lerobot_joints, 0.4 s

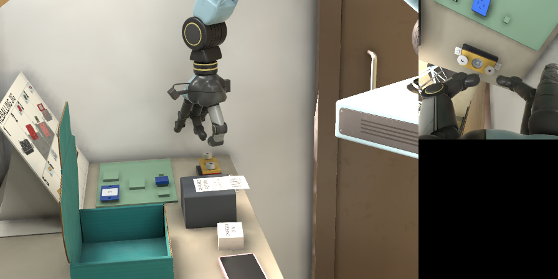R joints -43 35 -19 120 23 28 22, 557 254 89, 0 0 -100, 96 -27 0, 32, tips 0 -29 158, 30 119 162, 0 26 160, -30 124 157. Torso joints 585. Camera -704 1350 642, 72 -62 -31, -66 -75 -3
{"j1.pos": -42.9, "j2.pos": 34.9, "j3.pos": -19.0, "j4.pos": 119.8, "j5.pos": 22.9, "j6.pos": 28.5, "j7.pos": 22.4, "grip.pos": 21, "thumb_x.pos": 0.0, "thumb_y.pos": -28.6, "thumb_z.pos": 157.8, "index_x.pos": 30.3, "index_y.pos": 118.9, "index_z.pos": 162.0, "middle_x.pos": 0.0, "middle_y.pos": 26.2, "middle_z.pos": 159.8, "ring_x.pos": -30.3, "ring_y.pos": 124.5, "ring_z.pos": 157.2, "t1.pos": 585.1}

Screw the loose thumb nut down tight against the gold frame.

{"j1.pos": -32.4, "j2.pos": 33.6, "j3.pos": -6.9, "j4.pos": 119.9, "j5.pos": 8.6, "j6.pos": 26.8, "j7.pos": -15.6, "grip.pos": 21, "thumb_x.pos": 0.0, "thumb_y.pos": -28.4, "thumb_z.pos": 157.8, "index_x.pos": 30.3, "index_y.pos": 120.9, "index_z.pos": 159.9, "middle_x.pos": 0.0, "middle_y.pos": 25.9, "middle_z.pos": 159.7, "ring_x.pos": -30.3, "ring_y.pos": 124.0, "ring_z.pos": 157.3, "t1.pos": 585.7}
